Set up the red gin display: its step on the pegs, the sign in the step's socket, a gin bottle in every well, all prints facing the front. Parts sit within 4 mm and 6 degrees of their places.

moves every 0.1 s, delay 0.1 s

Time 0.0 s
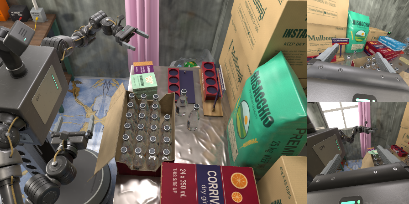C551 R431693388501507600599490500110e397735286 L487705516584507446445501416110e396744580

hold
R500497500 L500497500
R500490500e501490500 L500490500e500490500
R500481500e500481500 L500481500e500481500
R500474500e500474500 L500474500e500475500
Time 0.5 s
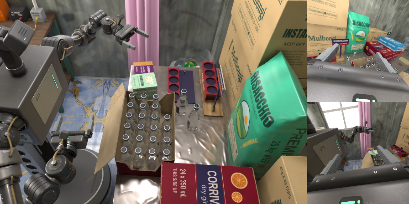C551 R431690388501507600599490500110e398734286 L487702516584507445445501416110e396743580

R499474500e500474500 L499474500e500474500
R500478500e498477500 L499478500e499478499
R500486500e498485500 L500486500e499486499
hold
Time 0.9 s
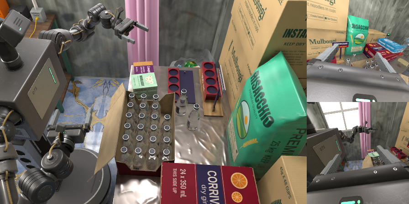C551 R431681388501507600599490500110e398724286 L487693516584507445445501416110e396733580

hold
L500500500
hold
hold
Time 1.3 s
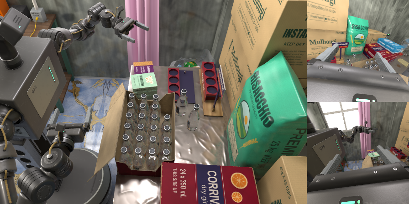C551 R431681388501507600599490500110e397723286 L487693516584507446445501416110e396732580

B500500501
B500500507
B500500517
B500500530
L499500502 B500500542
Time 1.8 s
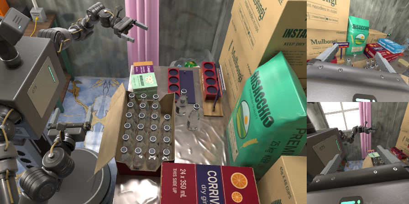C551 R431681389499507600599490501110e400723287 L486693518585507447447501415110e393732581

R500500502 B500500552
B500500561
R500500501 B500500569
L499500501 B500500575
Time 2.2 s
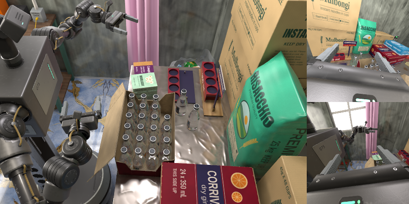C551 R437681401485507599598490515110e420723295 L473693536591507459459501409110e372732585

B500500580
B500500582
B500500583
R500500500 B500500583
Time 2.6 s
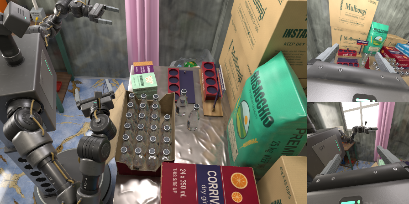C551 R442681420464507593592490537110e450723313 L447693560598507480480501402110e339733585

B500500579
B500500575
B500500569
B500500562
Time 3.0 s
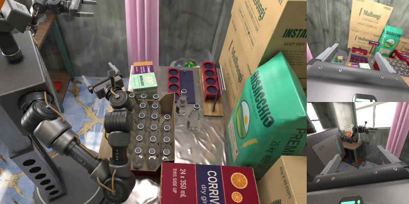C551 R444681441444507582582490557110e475723338 L416693578600507503503501400110e305733577

B500500553
L501499499 B500500542
B500500530
R501500498 L502499499 B500500518
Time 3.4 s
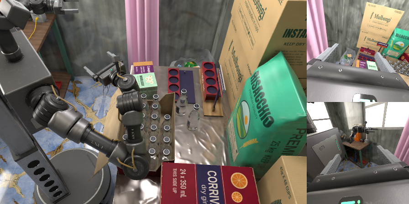C551 R441681455432507573572490569110e488723358 L393693586598507519519501402110e283733568

L502500499 B502500507
B510500500
L502500500 B523500499
B538500500
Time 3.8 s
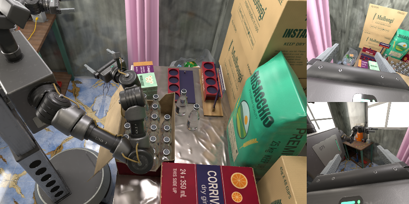C551 R441680457429507570570489571110e492723362 L389692587597507522522501402110e280732567

B550500500
B558500500
B564500500
B563500500
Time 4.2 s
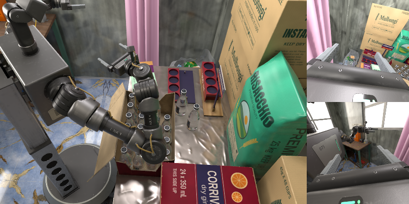C551 R456681469430507571570490571110e506723374 L405693599597507522522501402110e295732578

B560500500
B551500500
B540500500
B527500500
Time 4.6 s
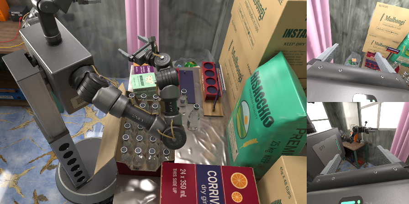C551 R476681485429507570570490571110e525723389 L424693615597507522522501402110e314732593

B512500499
B502500495
B499500485
B499500473
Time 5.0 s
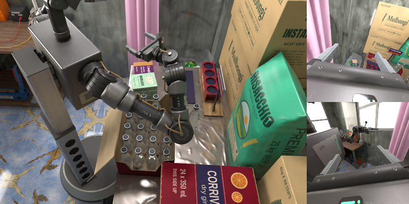C551 R481681489430507571570490571110e531723393 L430693619597507521521501402110e320732598

R502500500 L503501500 B500500461
B500500452
B501500442
R499500498 L500499498 B500500434
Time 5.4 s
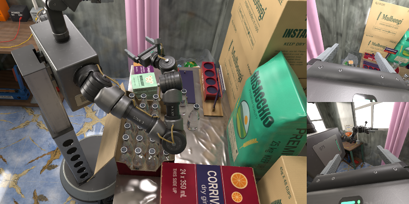C551 R483681480437507577577490563110e522723380 L445693614599507512512501401110e333732605

B500500427
R500500498 L501499499 B500500423
B500500418
B500500416
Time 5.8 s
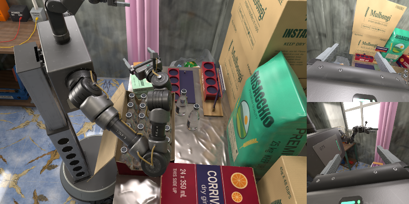C551 R483681461454507588588490547110e502723356 L473693601599507492491501400110e362732614

B500500416
B500500416
B500500419
B500500422
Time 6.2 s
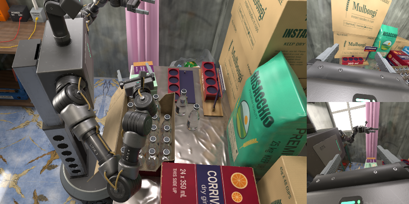C551 R480681440476507597596490525110e473723333 L503693578595507468468501405110e398732618

B500500428
B500500435
B500500445
R500500501 L499500501 B500500454
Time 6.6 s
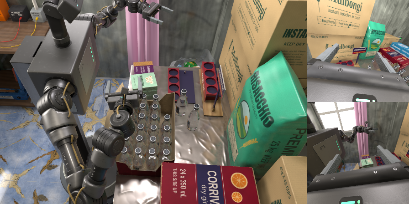C551 R472681423497507600599490504110e443723319 L524693553586507449449501414110e430732614

B500500464
B500500475
L500500502 B500500486
R500500502 L499500502
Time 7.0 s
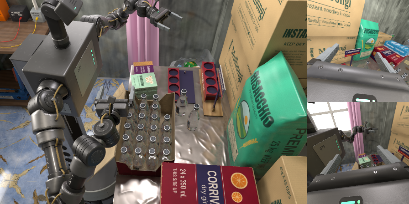C551 R467681415508507599599490493110e427723315 L532693538580507440440501420110e446732609

hold
hold
hold
hold
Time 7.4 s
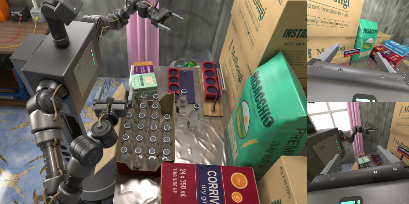C551 R467681415509507599599490492110e426723315 L533693538579507439439501421110e447732608

hold
hold
L501501499
L502502497499500501500
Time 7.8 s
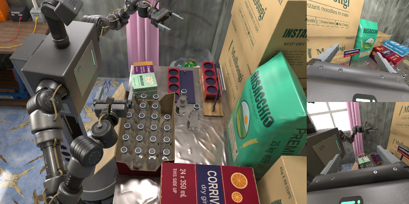C551 R467681415508507599599490492110e426723315 L533693537579507440439501421110e447732608

L503504494499501502500
L505505490499501503500e508498499
L506507487499501504500e512497498
L507509485499501505500e514497497
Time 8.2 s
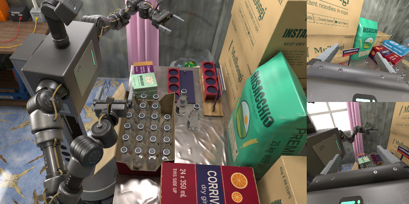C551 R467681415508507599599490492110e426723315 L534694535579508439439498421110e448732608

L508512483498502506500e515495496
L509514481498502507500e516494497
L509516479499501508500e518493497
L509517478499501509500e519491497
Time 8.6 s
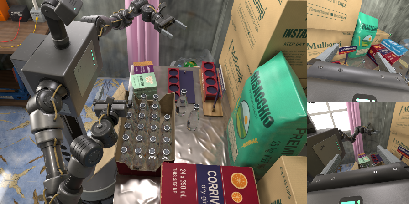C551 R467681415509507599599490492110e426723315 L537699528576513437437491423110e453731607

L509519477500501509500e520490496
L509522477500500510500e520489496
L509524477501499510500e521487496
L508526479502499510500e520486497
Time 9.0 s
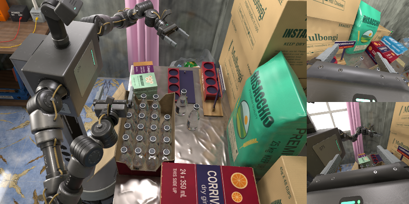C551 R467681415508507599599490492110e426723315 L541706519574522437439484423110e461727606

L507527481503499510500e519485497
L506529484503498511500e518483497
L506530488504496511500e518482497
L505533492505495510500e516481498
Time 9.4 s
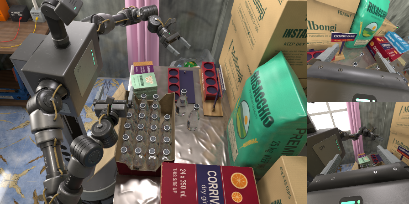C551 R467681415508507599599490492110e426723315 L544717512572534439443478421110e468722604

L505533496506494509500e515481498
L504533500506493509500e513480499
L504533505506492509500e512479499
L503534510507491508500e510479500
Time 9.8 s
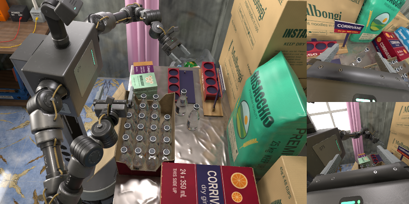C551 R467681415508507599599490492110e426723315 L546729511571547448452478415110e474715603

L503533515507491507500e508480499
L502531518508491507500e508480500
L502529522508490506500e507481499
L501526525507490505500e503482500
